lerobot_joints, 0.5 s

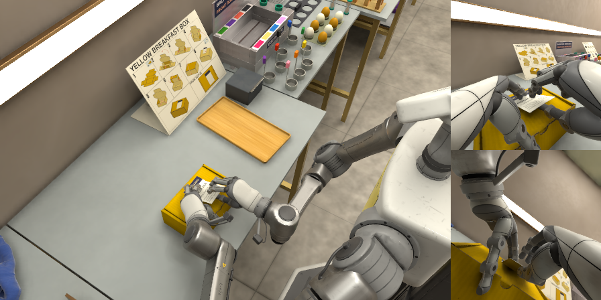R joints 32 8 -78 98 -60 -89 86, 538 99 917, 82 0 -58, 58 0 82, 15, tips 16 34 134, 26 65 135, 7 65 135, -11 45 64. L joints 31 63 -61 124 19 -24 81, 550 128 886, 2 -59 -81, -93 29 -24, 101, tips 9 9 133, 26 -108 136, 9 -107 135, -11 -43 71. Torso joints 721. Base. Camera 153 645 1969, 33 -52 -78, -84 -54 0
{"right_j1.pos": 32.1, "right_j2.pos": 8.2, "right_j3.pos": -78.0, "right_j4.pos": 98.2, "right_j5.pos": -59.8, "right_j6.pos": -89.1, "right_j7.pos": 86.4, "right_grip.pos": 14, "right_thumb_x.pos": 15.8, "right_thumb_y.pos": 33.6, "right_thumb_z.pos": 134.1, "right_index_x.pos": 26.4, "right_index_y.pos": 64.6, "right_index_z.pos": 134.9, "right_middle_x.pos": 7.1, "right_middle_y.pos": 64.7, "right_middle_z.pos": 134.7, "right_ring_x.pos": -11.5, "right_ring_y.pos": 45.5, "right_ring_z.pos": 63.7, "left_j1.pos": 30.6, "left_j2.pos": 63.4, "left_j3.pos": -61.3, "left_j4.pos": 123.6, "left_j5.pos": 19.1, "left_j6.pos": -24.4, "left_j7.pos": 80.6, "left_grip.pos": 97, "left_thumb_x.pos": 8.9, "left_thumb_y.pos": 9.1, "left_thumb_z.pos": 133.1, "left_index_x.pos": 25.5, "left_index_y.pos": -108.4, "left_index_z.pos": 135.8, "left_middle_x.pos": 8.7, "left_middle_y.pos": -107.2, "left_middle_z.pos": 135.4, "left_ring_x.pos": -10.9, "left_ring_y.pos": -43.3, "left_ring_z.pos": 71.3, "t1.pos": 721.1, "forward.pos": 0.0, "left.pos": 0.0, "turn_left.pos": 0.0}

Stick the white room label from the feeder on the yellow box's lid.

{"right_j1.pos": 30.8, "right_j2.pos": 7.7, "right_j3.pos": -80.2, "right_j4.pos": 100.8, "right_j5.pos": -61.5, "right_j6.pos": -92.0, "right_j7.pos": 84.8, "right_grip.pos": 19, "right_thumb_x.pos": 15.1, "right_thumb_y.pos": 30.7, "right_thumb_z.pos": 134.3, "right_index_x.pos": 25.4, "right_index_y.pos": 66.3, "right_index_z.pos": 135.5, "right_middle_x.pos": 7.0, "right_middle_y.pos": 65.8, "right_middle_z.pos": 134.8, "right_ring_x.pos": -11.3, "right_ring_y.pos": 43.2, "right_ring_z.pos": 70.9, "left_j1.pos": 31.6, "left_j2.pos": 63.4, "left_j3.pos": -62.5, "left_j4.pos": 123.0, "left_j5.pos": 20.6, "left_j6.pos": -24.9, "left_j7.pos": 80.6, "left_grip.pos": 83, "left_thumb_x.pos": 9.9, "left_thumb_y.pos": 4.5, "left_thumb_z.pos": 133.9, "left_index_x.pos": 25.5, "left_index_y.pos": -108.4, "left_index_z.pos": 135.8, "left_middle_x.pos": 1.7, "left_middle_y.pos": -107.7, "left_middle_z.pos": 136.5, "left_ring_x.pos": -10.9, "left_ring_y.pos": -43.6, "left_ring_z.pos": 71.2, "t1.pos": 721.7, "forward.pos": -0.1, "left.pos": 0.0, "turn_left.pos": 0.0}
